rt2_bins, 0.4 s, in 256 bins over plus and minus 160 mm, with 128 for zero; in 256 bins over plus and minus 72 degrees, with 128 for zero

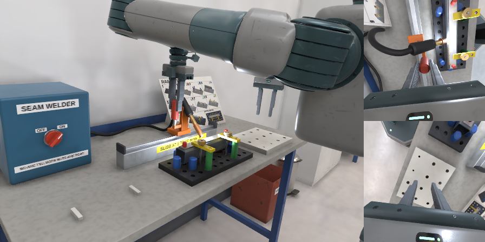R 450 -397 158, 0 0 -100, 96 30 0, 44. L 625 19 201, 0 1 -100, -100 0 0, 30. Base. Camera -98 726 444, 67 -69 -28, -71 -71 6

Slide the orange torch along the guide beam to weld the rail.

0 128 128 128 128 128 128 168 128 125 128 128 128 128 254 128 128 128
